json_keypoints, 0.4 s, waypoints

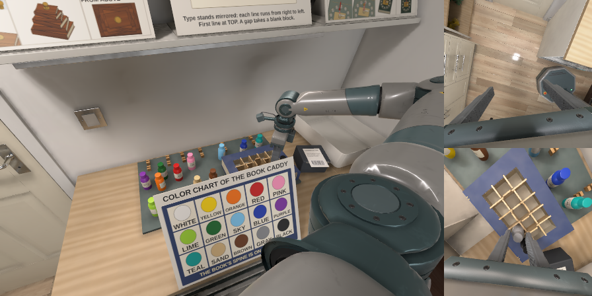R 361 -613 113, 0 0 -100, 34 -94 0, 40. L 435 545 332, 0 0 -100, 0 -100 0, 128. Base. Head -45 42. Camera 112 -59 694, 52 -53 -67, -71 -71 0
{"right": {"points": [361.1, -612.9, 233.1, 350.6, -585.1, 113.1, 371.0, -641.2, 113.1]}, "left": {"points": [435.6, 545.1, 452.5, 435.4, 471.1, 332.5, 435.4, 619.1, 332.4]}, "base": [0.0, 0.0, 0.000], "head": [-0.786, 0.732]}

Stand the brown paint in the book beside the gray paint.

{"right": {"points": [364.8, -608.4, 261.3, 354.2, -580.6, 141.3, 374.7, -636.7, 141.4]}, "left": {"points": [435.8, 545.2, 452.3, 435.5, 471.1, 332.4, 435.6, 619.1, 332.3]}, "base": [0.1, 0.1, 0.000], "head": [-0.785, 0.732]}
